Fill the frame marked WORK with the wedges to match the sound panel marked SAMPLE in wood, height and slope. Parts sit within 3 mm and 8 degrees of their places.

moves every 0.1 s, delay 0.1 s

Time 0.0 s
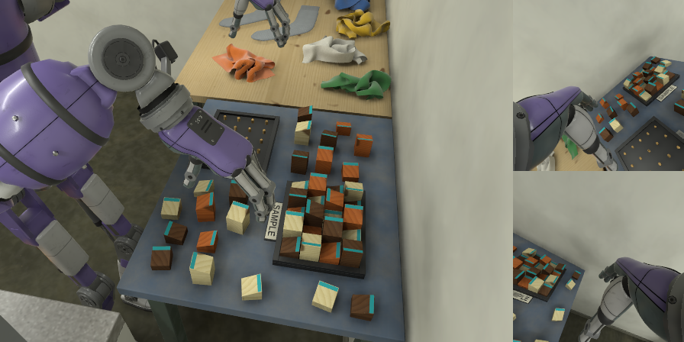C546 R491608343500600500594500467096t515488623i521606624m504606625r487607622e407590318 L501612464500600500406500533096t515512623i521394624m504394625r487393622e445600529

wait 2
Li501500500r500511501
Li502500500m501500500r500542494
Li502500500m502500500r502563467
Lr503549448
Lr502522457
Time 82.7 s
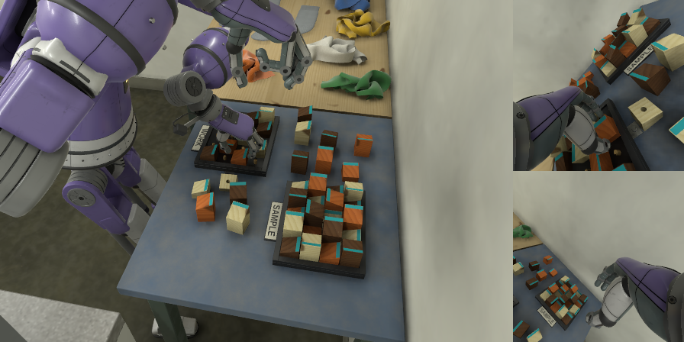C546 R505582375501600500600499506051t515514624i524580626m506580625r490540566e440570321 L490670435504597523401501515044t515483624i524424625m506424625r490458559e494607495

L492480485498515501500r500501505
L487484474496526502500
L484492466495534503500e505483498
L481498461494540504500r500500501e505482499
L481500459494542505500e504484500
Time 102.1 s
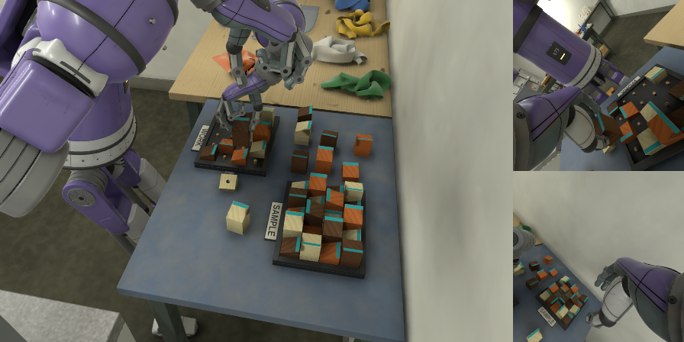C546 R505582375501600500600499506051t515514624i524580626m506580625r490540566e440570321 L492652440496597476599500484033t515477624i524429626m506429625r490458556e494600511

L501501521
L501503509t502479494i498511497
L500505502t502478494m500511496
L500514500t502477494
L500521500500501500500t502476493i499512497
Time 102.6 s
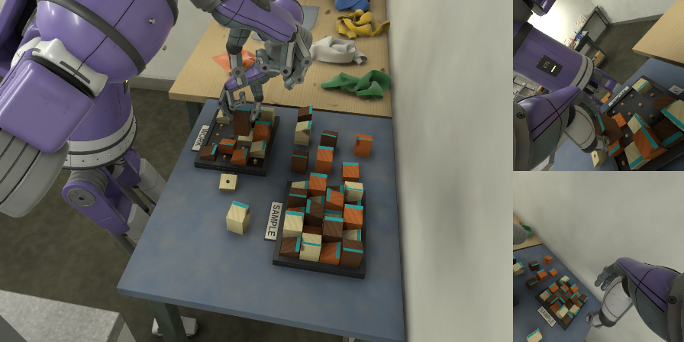C546 R505582375501600500600499506051t515514624i524580626m506580625r490540566e440570321 L492655445495597476598501480033t515477624i523429625m506430625r490457555e493601515

L500519500t502475493i499513497m500512496
L500512500
L500506500
hold
hold
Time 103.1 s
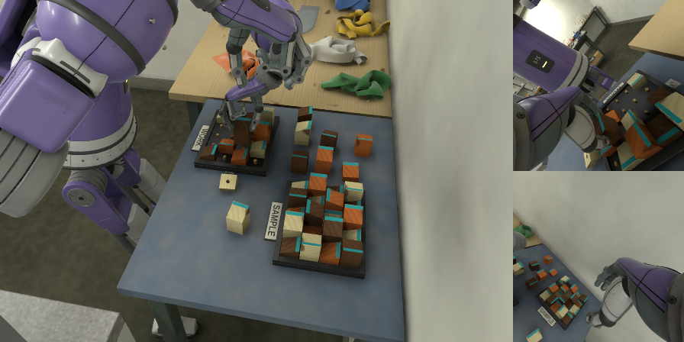C546 R505582375501600500600499506051t515514624i524580626m506580625r490540566e440570321 L492661445495597476598500480033t515477624i524430625m507430625r490457555e492605514

hold
L500500500t502476493i499512497m499511496
L500502499501499499500
L500504499502499499500
L499505500
L500505501
L500506501
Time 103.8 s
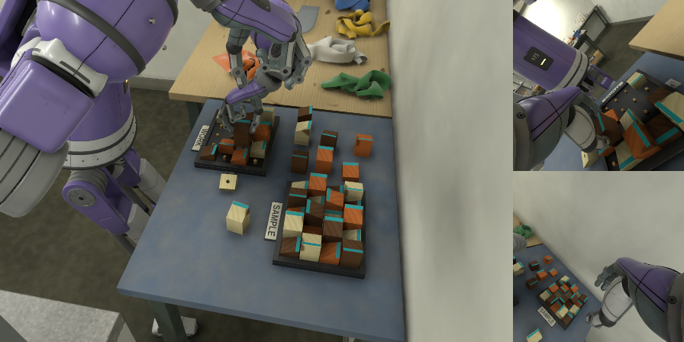C546 R505582375501600500600499506051t515514624i524580626m506580625r490540566e440570321 L492663445496597478598500480033t515477624i524430625m506430625r490457555e492605514

L500506500
L500506499
L500505500
L500505500
L500506500
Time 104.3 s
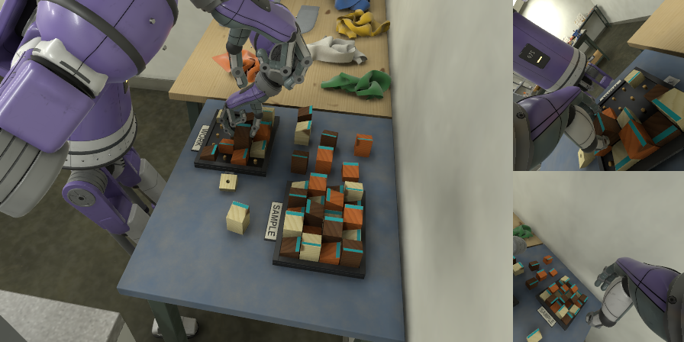C546 R505582375501600500600499506051t515514624i524580626m506580625r490540566e440570321 L492666445496597478598500480033t515477624i524430625m506430625r490457555e491607513

L500506500
L500506500
L500506500
L500506500e501499499
L500506500
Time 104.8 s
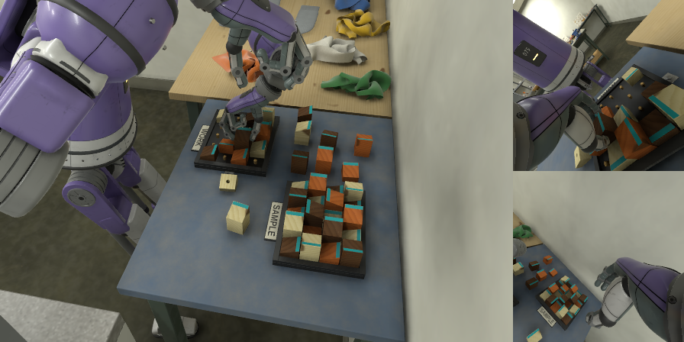C546 R505582375501600500600499506051t515514624i524580626m506580625r490540566e440570321 L492669445496597478598500481033t515477624i524430625m506430625r490457555e491608513

L500504500
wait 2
Lt501486497i499507498m500506498
L500500500t500499500i500501500m500501500
L500499500t500501500i500499500m500499500
Lt500501500i500498500m500498500
L500497500t500501500i500498500m500498500
L500493500t500502500i500497500m500498500
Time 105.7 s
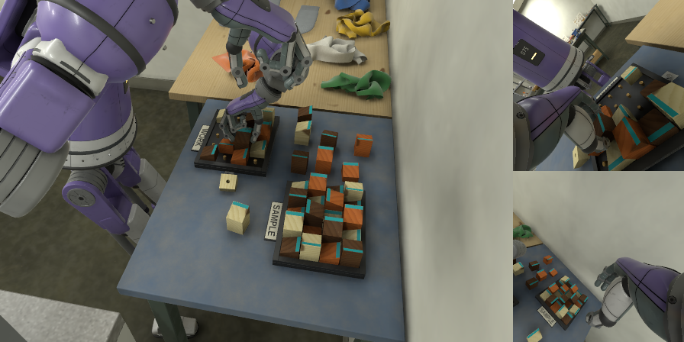C546 R505582375501600500600499506051t515514624i524580626m506580625r490540566e440570321 L492670445496597478598500481037t515480624i524428625m506428625r490457555e491608513

L500487500t500504500i500497500m500497500
L500483499t500502500m500498500
L499482497t500505500i500495500m500494500r500502504
L497483493499500501500r500503506
L494487481497499501500r500503507
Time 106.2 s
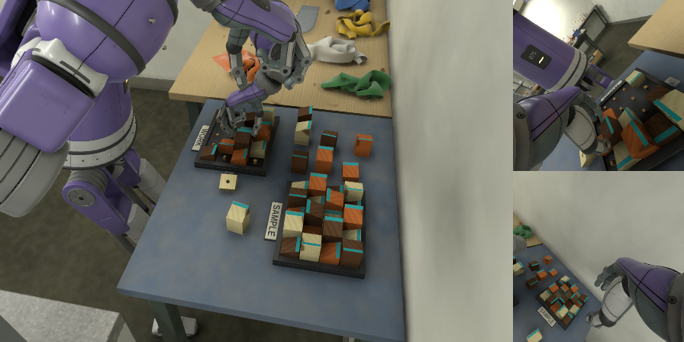C546 R505582375501600500600499506051t515514624i524580626m506580625r490540566e440570321 L491662444496597478598500480047t515485624i524422625m506422625r490458558e492605513

L491493468496497501500r500501506
L487498457494496501500r500500504e503505475
L485501451493496501500e502507471
L487507458494497501500r500500501e499511474
L490515467495497501500r500500501e496514479
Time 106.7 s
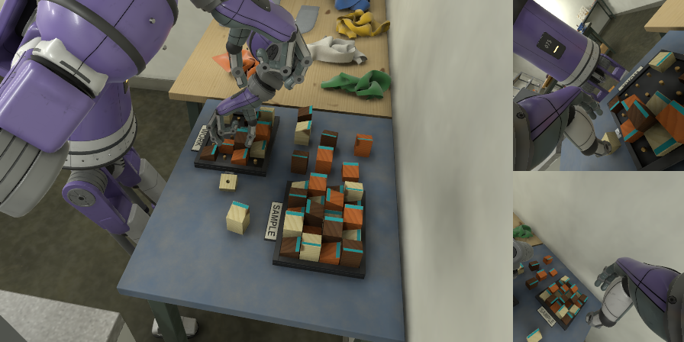C546 R505582375501600500600499506051t515514624i524580626m506580625r490540566e440570321 L486660424495595469599500486051t515487624i524420625m506420625r490460565e493608500

L495522482e495513488
L497526493
L499521499499500500500
L500512500
L500505500
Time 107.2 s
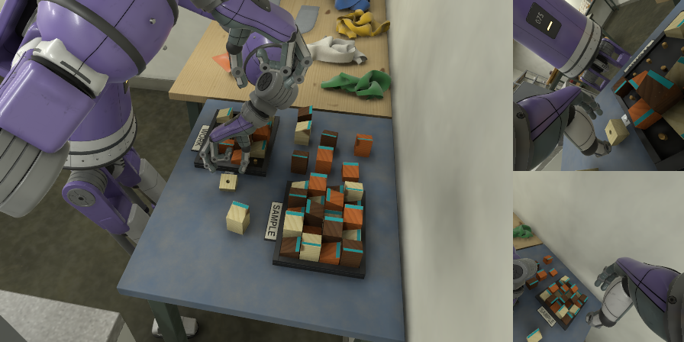C546 R505582375501600500600499506051t515514624i524580626m506580625r490540566e440570321 L484670417495594465599500488051t515487624i524420625m506420625r490460566e491614496

hold
hold
hold
L500504500
L500509500
L500513500500499499500
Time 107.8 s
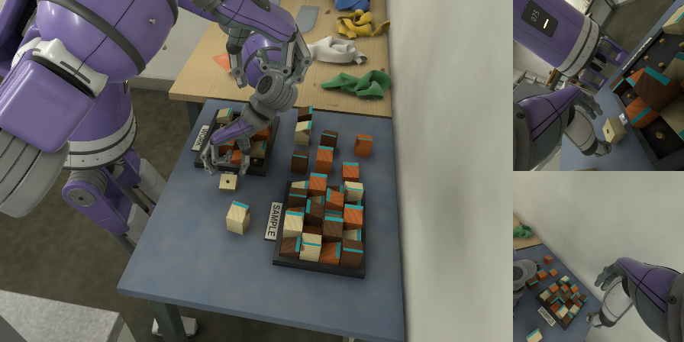C546 R505582375501600500600499506051t515514624i524580626m506580625r490540566e440570321 L484672417495594465599500488051t515487624i524420625m506420625r490460566e490615496

L500514500t500497500i499502500m500503500
L500514500500500500500t500494500i499503500
L500512500t500498500i500502500m500502500
L500509500t500494500i500506500m500506500
L500506500t500496500i500505500m500505500
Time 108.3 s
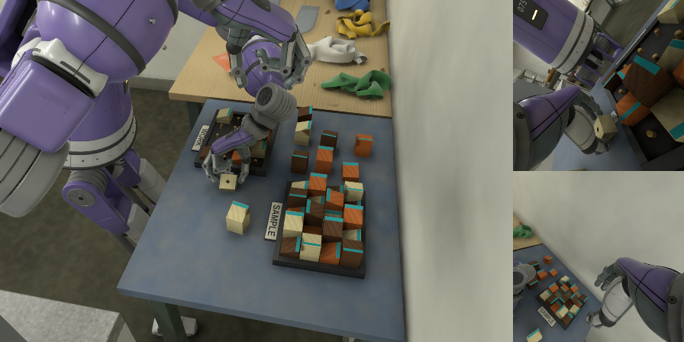C546 R505582375501600500600499506051t515514624i524580626m506580625r490540566e440570321 L484679417496594465599500488045t515483624i524423625m506423625r490460566e489618495

Lt500496500i500505500m500505500
Lt500496500i500505500m500505500
Lt500499500i500502500m500502500
Lt501484497i499507499m500506498r500500499
L500499500t503470490i498513496m499512495r500500497
L499494499501498500500t504464487i498516495m499516494
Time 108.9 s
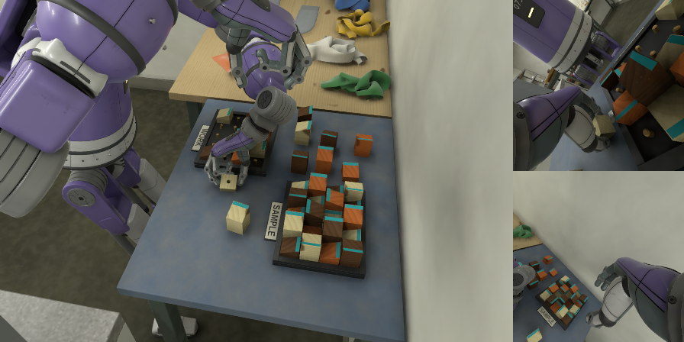C546 R505582375501600500600499506051t515514624i524580626m506580625r490540566e440570321 L484680417496594465599500488034t515478625i523429626m506429625r490460565e489618495

L497487497503495500500t503468489m499515495r500500497
L494481492507489500500i499518495m500516494r500500497e506488497
L491480486511483500500t502471490i499517496m500516495
L488487482515478501500t502473491i499515496m500514495r500500497
L487495480517474502500t502475493i498514497m499513496
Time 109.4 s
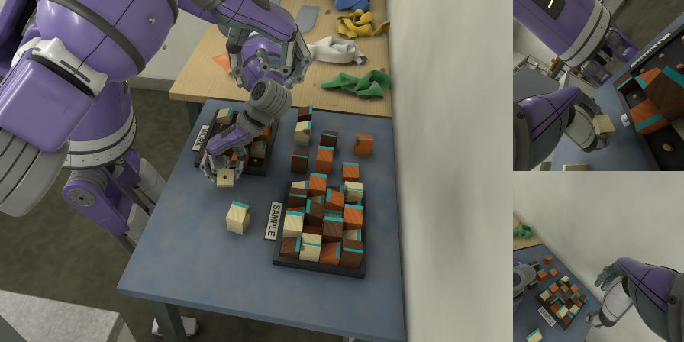C546 R505582375501600500600499506051t515514624i524580626m506580625r490540566e440570321 L481673414502597477600500508032t515477624i524429625m507429625r490460561e491613492

L486499478518472504500t502478494i498512497m499512496r500499497e496505478
L487500479517471506500t501479494m499511496e493509478
L487500479517471509500t501480495i499511498m500510497r500499498e494506480
L489499479516472510500t501481495r500499499
L489501479515471511500t501479495r500499499
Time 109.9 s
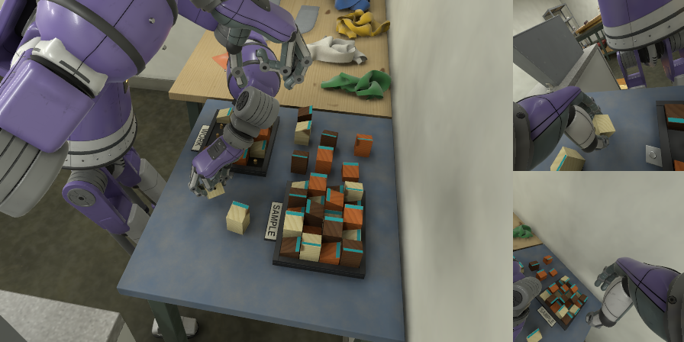C546 R505582375501600500600499506051t515514624i524580626m506580625r490540566e440570321 L474672404494599509583500556033t515477624i523429625m506429625r490459557e489616480

L489501480513471513500r500499499
L489501482511472514500t501480495r500499499
L490501482510472515500
L490501482509472516500
L490501482507472517500e493512504
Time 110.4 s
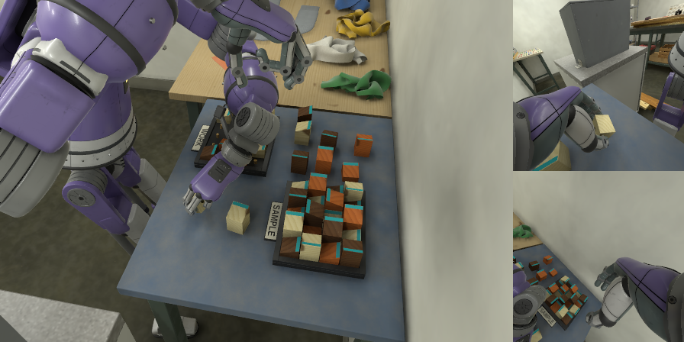C546 R505582375501600500600499506051t515514624i524580626m506580625r490540566e440570321 L468672394460590519544500590033t514477624i523429626m507429625r490457556e485621476

L489502483505471518500t502481495i499510497e493514510
L489502484503472518500
L490502486501474517500
L491502488500476515500t502479495
L493501492499483511500t503477493i499511497m499511496
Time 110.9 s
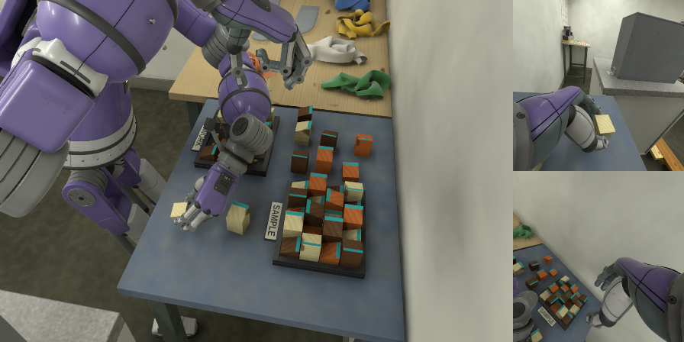C546 R505582375501600500600499506051t515514624i524580626m506580625r490540566e440570321 L461672384429571497495500600033t515478624i523430625m507429625r490457556e480629482

L496501495499490507500t503476493i499512497
L498502497499495503500m499512496
L499504499t502475493i499513497
L499507500
L500509500
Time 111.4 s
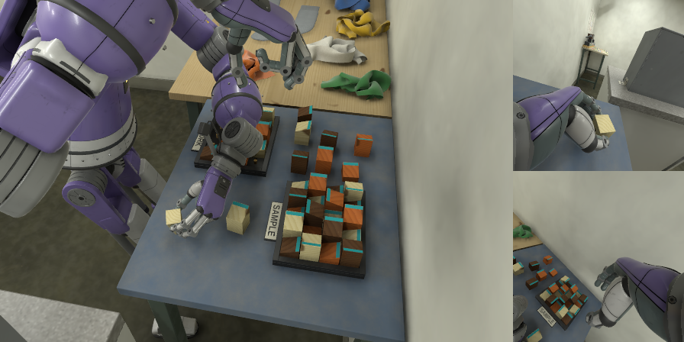C546 R505582375501600500600499506051t515514624i524580626m506580625r490540566e440570321 L459674381425564486482500598033t515477624i524430625m506429625r490457556e477633484

L500506500
hold
hold
Lt502476493i498512497
L500502500
L500505500501500500500
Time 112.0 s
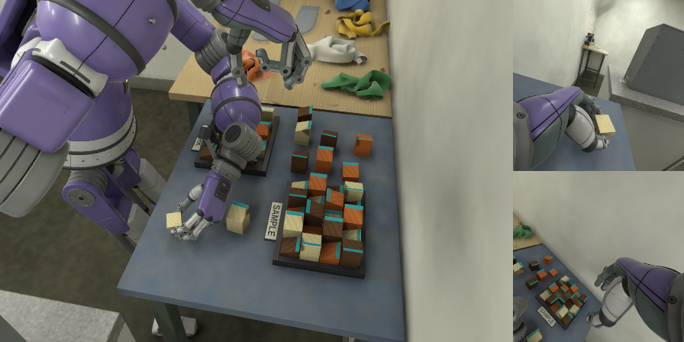C546 R505582375501600500600499506051t515514624i524580626m506580625r490540566e440570321 L459676381425564486482500598033t515477624i523429625m506429625r490457556e476633483

L500506500
L500506500
L500506500
hold
L500502500500500499500
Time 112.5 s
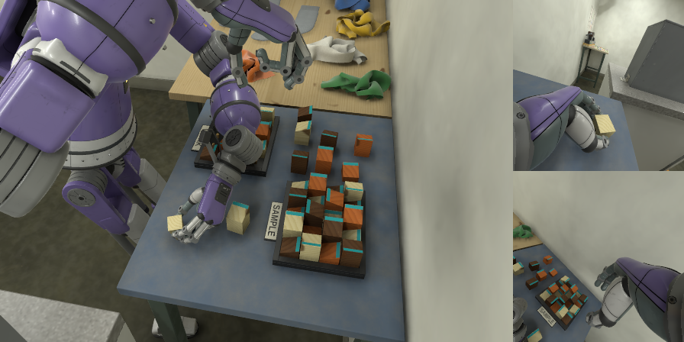C546 R505582375501600500600499506051t515514624i524580626m506580625r490540566e440570321 L459678381425564486482500598033t515477624i523430625m506430625r490457556e475634483

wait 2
L500501500t501485497i500508499m500507498
L500500500t500497500i500501500m500501500
Lt500501500i500499500m500499500
Lt500501500i499498500m500499500
L500497500t500501500i500498500m500498500
